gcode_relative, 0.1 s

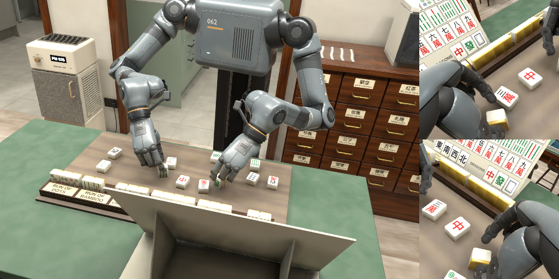R 566 -42 58, -17 29 -94, 92 39 -4, 18, tips 16 22 124, 26 70 126, 6 44 74, -13 41 66. L 539 138 60, -10 -32 -94, -98 17 5, 19, tips 17 -22 123, 26 -72 125, 6 -44 75, -13 -40 66. Base. Camera 1302 377 675, -79 -29 -53, -37 93 5

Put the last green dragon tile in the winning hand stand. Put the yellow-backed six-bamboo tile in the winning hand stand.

T1 G91 G1 X0.0 Y-0.1 Z-4.3 A0.0 B0.0 C0.0 S12.4
T1 M100 (thumb) 1.0 0.7 -1.0
T1 M100 (index) 0.7 -0.8 -1.4
T2 G91 G1 X0.0 Y-0.2 Z-4.3 A0.0 B0.0 C0.0 S4.7
T2 M100 (thumb) 0.0 -0.9 0.0
T2 M100 (index) 0.0 1.6 0.0
